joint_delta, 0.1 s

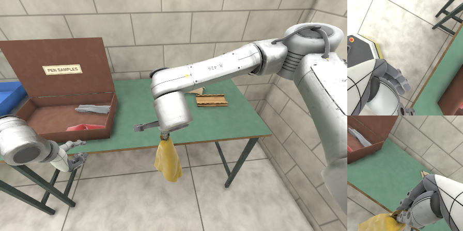R joints 92 42 -82 122 -123 86 -77, 498 -22 1037, 1 0 -100, 100 1 1, 0, tips 17 44 135, 26 58 137, 8 53 136, -11 47 60. L joints 37 82 -51 120 -111 57 26, 525 309 957, 79 -36 -50, 46 -20 87, 35, tips 14 -25 134, 26 -76 136, 7 -76 135, -11 -43 71. Torso joints 772. Base. Camera 135 -9 1477, 72 -9 -69, -12 -99 0

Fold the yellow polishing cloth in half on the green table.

R492496496500489500503500t503527489i496485494m497488493r500500500 L492493500496489497501499t500501500i500499500m500500500r500500500 T524 B500500500
